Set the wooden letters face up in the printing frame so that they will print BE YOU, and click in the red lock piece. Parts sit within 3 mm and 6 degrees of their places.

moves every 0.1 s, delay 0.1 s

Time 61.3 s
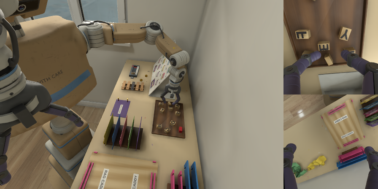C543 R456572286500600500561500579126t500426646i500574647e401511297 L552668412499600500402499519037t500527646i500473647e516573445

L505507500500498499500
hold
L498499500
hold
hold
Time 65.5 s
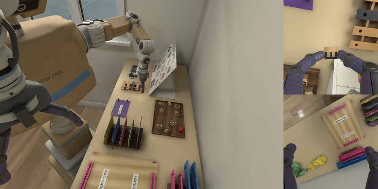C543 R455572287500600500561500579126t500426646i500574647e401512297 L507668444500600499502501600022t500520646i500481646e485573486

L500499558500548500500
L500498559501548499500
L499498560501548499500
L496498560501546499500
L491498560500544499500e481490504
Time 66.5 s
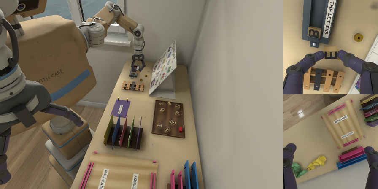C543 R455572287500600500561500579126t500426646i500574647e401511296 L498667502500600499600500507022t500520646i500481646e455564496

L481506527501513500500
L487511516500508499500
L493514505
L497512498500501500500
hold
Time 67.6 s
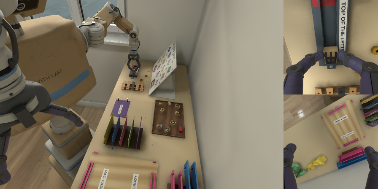C543 R455572286500600500561500579126t500426646i500574647e401511296 L490674512500600500599500486022t500520646i500481646e454565496

L499503500
L499504500501500500500
L499504499
L499505498
L499503497
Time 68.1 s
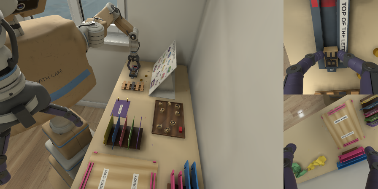C543 R455572286500600500561500579126t500426646i500574647e401511296 L490676512499600502599501485022t500520645i500481646e454566496

L499501496
L499499496
hold
hold
hold
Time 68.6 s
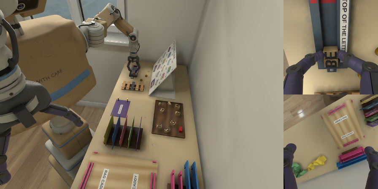C543 R455572286500600500561500579126t500426646i500574647e401511296 L490677511499600503599501485022t500520645i500481646e455567496

L500498501498500499500
L501497502496500499500
L501498500
L500499497
L500499497
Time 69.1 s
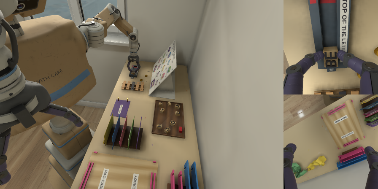C543 R455572286500600500561500579126t500426646i500574647e401511296 L490677512500600499599500485022t500520645i500481646e455567496

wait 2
L501498498
L502498500
L502498500500501500500
L502499498
L501499496
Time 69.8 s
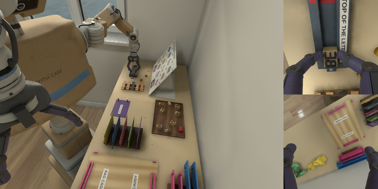C543 R455572286500600500561500579126t500426646i500574647e401511296 L490677512500600499599500484022t500519645i500480647e455567496

hold
hold
hold
hold
L502498499
L503498500
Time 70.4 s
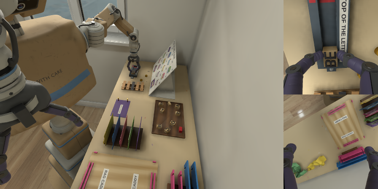C543 R455572287500600500561500579126t500426646i500574647e401511296 L490677511499600500599501484022t500519645i500480647e455567496

L502499498e498503501
L502499496500500498500
hold
hold
hold
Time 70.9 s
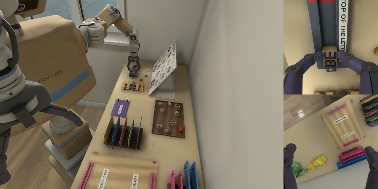C543 R455572287500600500561500579126t500426646i500574647e401512297 L490677511500600500599500485022t500518645i500479647e454567496

L499498499500500500500
Lt500490497
hold
hold
L499498500
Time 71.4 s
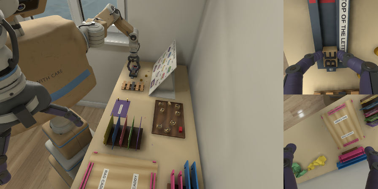C543 R455572286500600500561500579126t500426646i500574647e401512297 L490677511500600500599500485022t500519646i500480647e454567496

L499498500500500500500
Lt500489496i500522491
L499499499
hold
L499498500
hold
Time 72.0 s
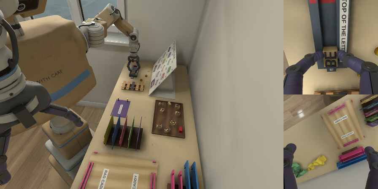C543 R455572286500600500561500579126t500426646i500574647e401512297 L490677512500600500599501485022t500519646i500480646e454567496

hold
hold
Lt500493498i500513496
Lt500499500i500502500
Lt500502500i500498500
Lt500504500i500497500
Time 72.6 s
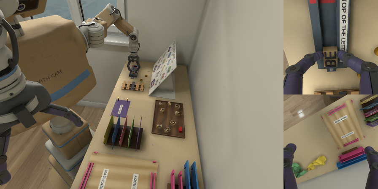C543 R455572286500600500561500579126t500426646i500574647e401512297 L490677512500600500599500485024t500520646i500479647e454567496

Lt500506499i500495499
Lt500505500i500495500
Li500497500
hold
L499494499
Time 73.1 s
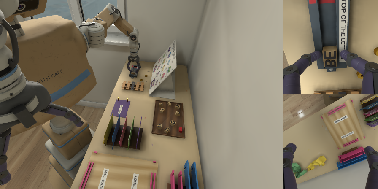C543 R455572286500600500561500579126t500426646i500574647e401512297 L490677512500600500599500485036t500527646i500474647e454567496

L501481496499500499500
L503473487499497499500
L505476471499492499500
L508485455499487500500
L510493443498481500500e504506500
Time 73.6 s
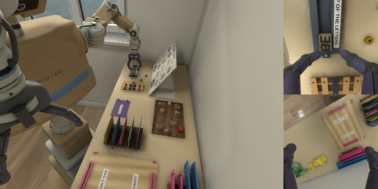C543 R455572286500600500561500579126t500426646i500574647e401512297 L492669504501600499600499492036t500527646i500474647e452562496

L512497437498477500500e513513499
L513499436498474500500e520515498
L514499437498472500500e527516496
L515498437497469500500
L516498438497468499500
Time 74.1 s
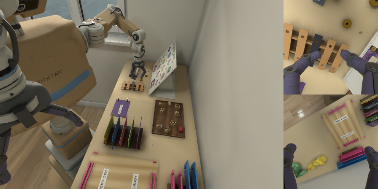C543 R456572286500600500561500579126t500426646i500574647e401512297 L501668472502600497594499534036t500527646i500474647e458567496

L517498437498467499500
L519499438498466499500
L522499439498465499500
L524498441498466498500
L528498442498467498500
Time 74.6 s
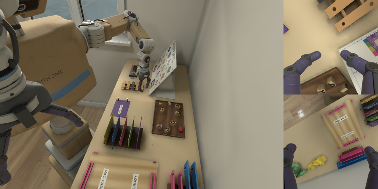C543 R456572286500600500561500579126t500426646i500574647e401512297 L513668441506600497559499581036t500527646i500474647e484572486

L531498445498468498500
L536498452499470498500e541502451
L540498462499473498500e532500454
L544498475499477498500e523498462
L543498488500481498500
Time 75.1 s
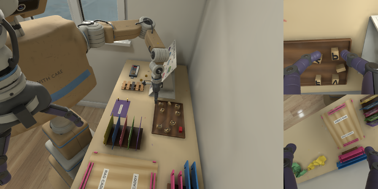C543 R456572286500600500561500579126t500426646i500574647e401511297 L533668418510599500511499599036t500527646i500474647e507573464

L541498500500484498500
L537498508500487498500
L530499513500490499500
L523502512500493499500
L514508508500495499500
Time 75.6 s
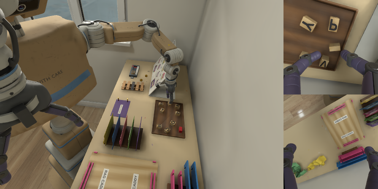C543 R456572286500600500561500579126t500426646i500574647e401511297 L552668420511599502487499599036t500527646i500474647e513573454

L506510505500497499500
hold
hold
L498498500
hold
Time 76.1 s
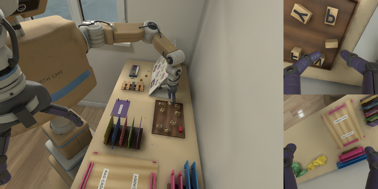C543 R456572286500600500561500579126t500426646i500574647e401511297 L555672422512599503483499599036t500527646i500474647e513575453

L498501500
L495508501
L494514502
L495515502499500499500
L497513501
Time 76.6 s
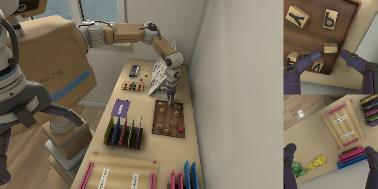C543 R456572286500600500561500579126t500426646i500574647e401511297 L554676423512599503483499599036t500527646i500474647e513577453

hold
hold
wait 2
Lt500496500i500504500
Lt500495500i500505500
Lt500495500i500505500
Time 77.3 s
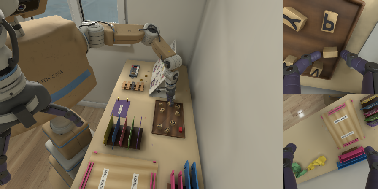C543 R456572286500600500561500579126t500426646i500574647e401511297 L554679423513599502483500599035t500526646i500474647e513578453

Lt500495500i500505500
Lt500495500i500505500
Lt500498499i500503499
Lt500494497i500511496
Lt500489496i500518493
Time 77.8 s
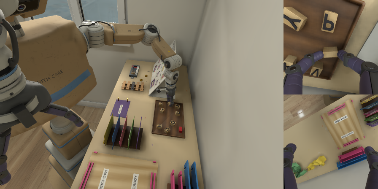C543 R456572286500600500561500579126t500426646i500574647e401511297 L554679423513599502483500599025t500520646i500479647e513578453

Lt500487495i500519492
L498486499i500519493
L496472499
L483469492500505500500
L465476485500511500500
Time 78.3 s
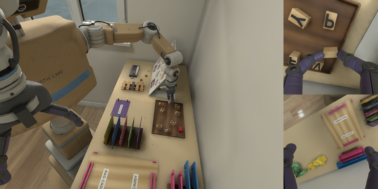C543 R456572286499600500561500579126t500426646i500574647e401511297 L553672422513599502484500599022t500520645i500481646e512576455

L448486488501517500500
L439494500501521501500
L438498519500525501500
L443500537500528501500
L452499552500530501500
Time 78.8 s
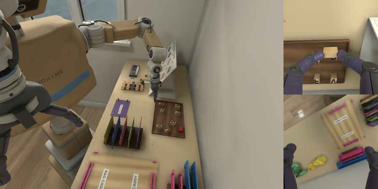C543 R456572286499600500561500579126t500426646i500574647e401511297 L526668422513599498519500598022t500520645i500481646e506574466

L461499557500531501500e441494554
L467499562500533501500e432495550
L472499561500534501500e432496539
L476499564500535500500
L477499567500535500500
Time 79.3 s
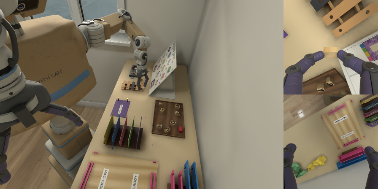C543 R455572287499600500561500579126t500426646i500574647e401511297 L508668451509599491569500572022t500520645i500481646e474572491

L480498567500534500500
L482498567501533500500
L485499564501531499500e482488502
L485499563501529499500e491490500
L487498560500525500500e501491499
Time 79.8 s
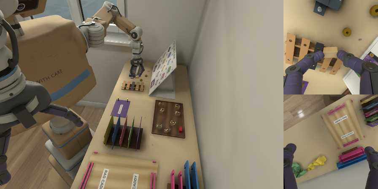C543 R456572286499600500561500579126t500426646i500574647e401512297 L497668485503599487597500524022t500520645i500481646e453564496

L488498555501521500500e509493498
L490498550501518500500e512497498
L492499544501515499500
L494503537501511499500
L494509530501508500500
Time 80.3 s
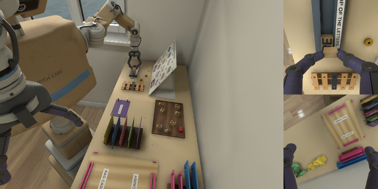C543 R456572286500600500561500579126t500426646i500574647e401512297 L491668511499599487600500491022t500520645i500481646e456561496

L496514515
L497516503500502500500
L499510497
hold
L498499499
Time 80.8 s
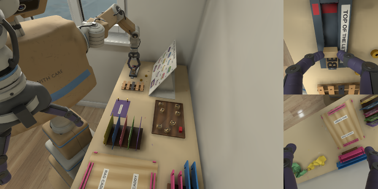C543 R456572286500600500561500579126t500426646i500574647e401512297 L490674516498599487599500485022t500520645i500481646e461567495

hold
hold
L500499499501499499500
L500501499503499499500
L500502499
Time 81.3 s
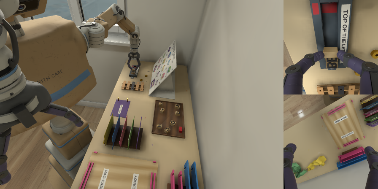C543 R456572286500600500561500579126t500426646i500574647e401512297 L490675516499599488599500486022t500520645i500481646e460567495

L499503499
L499504499
L498504499
L498502498
L498500497
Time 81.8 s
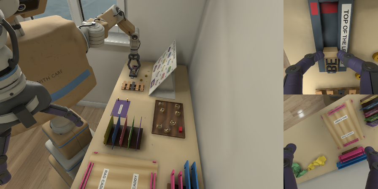C543 R456572286500600500561500579126t500426646i500574647e401512297 L490677516499599490599500486022t500520645i500481646e460568495

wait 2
Lt500488496i500517494
Lt500495499i500508498
Lt500501500i500499500
Lt500503500i500498500
Lt500504500i500496500
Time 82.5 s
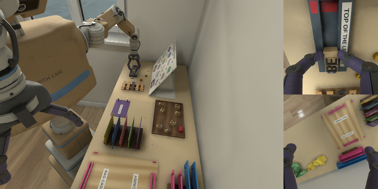C543 R456572286500600500561500579126t500426646i500574647e401512297 L490678516499599490599500486024t500521646i500480646e460568495

Lt500504500i500496500
hold
hold
hold
L499488499i500499500
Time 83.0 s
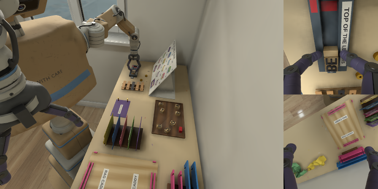C543 R455572286500600500561500579126t500426646i500574647e401512297 L490678515499599490599500486033t500526646i500476646e460568495

L500475498500499500500
L508472488500497500500i500499500
L521478473500493500500t500501500e501491499
L530488458501490500500i500499500e506501499
L532495448501487500500
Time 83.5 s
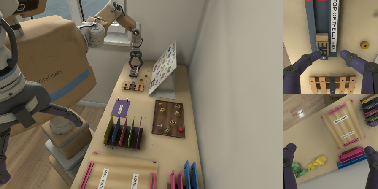C543 R455572286500600500561500579126t500426646i500574647e401512297 L496668509499600490600500493035t500526646i500474646e458562495

L526498441501485500500
L519498437501483500500
L509498436501481500500
L501498434501480500500e513513497
L495499436501479500500
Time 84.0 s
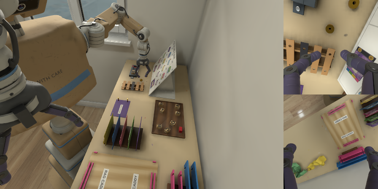C543 R456572286500600500561500579126t500426646i500574647e401512297 L508668478502600494598500522036t500527646i500474646e464565494

L491499436501479501500
L491499434501478501500
L493498433501478501500
L499498435501479501500
L507498437501479502500
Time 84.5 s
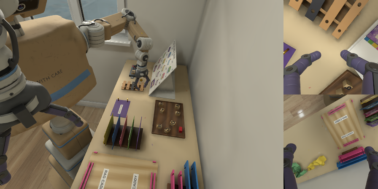C543 R456572286500600500561500579126t500426646i500574647e401512297 L507668447503600497585499553036t500527646i500474646e480570488

L518499442501480502500
L528499448501482501500
L534498458500484501500
L536498464500486501500e526500460
L536498471500489500500
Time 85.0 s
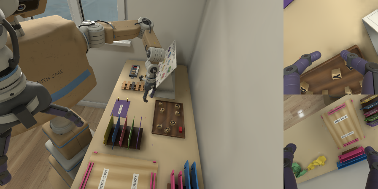C543 R456572286500600500561500579126t500426646i500574647e401511297 L521668418500600499561500579036t500527646i500474646e506575466

L535498477500491499500
L532498481500492500500
L528499484500494500500
L521503488500496499500
L512508493500497499500
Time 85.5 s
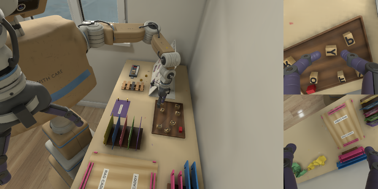C543 R456572286500600500561500579126t500426646i500574647e401511297 L538668408499600500550501587036t500527646i500474646e514575450

L505508498
L500503500
hold
hold
L497506500
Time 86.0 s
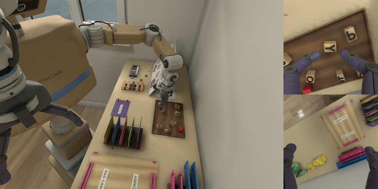C543 R456572286500600500561500579126t500426646i500574647e401511297 L541671407500600500548500588036t500527646i500474646e515576447

L496514500
L497517500
L498514500
L498507501
hold
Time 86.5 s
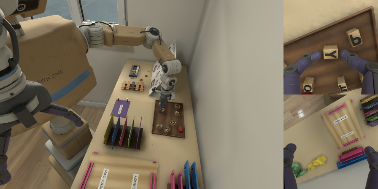C543 R456572286500600500561500579126t500426646i500574647e401511297 L540678407500600500548500588036t500527646i500474646e515580446

L498498500
hold
Lt500495500i500504500
hold
Lt500495500i500504500
Lt500495500i500504500
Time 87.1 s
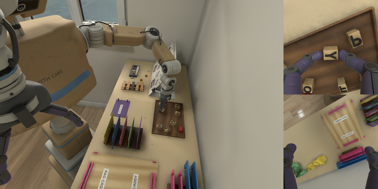C543 R456572286500600500561500579126t500426646i500574647e401511297 L540678407500600500548500588029t500522646i500477646e515580446

Lt500495500i500504500
Lt500499500i500501500
Lt500495498i500508497
Lt500491496i500516494
L499496500t500488495i500520493
L498484500i500518493
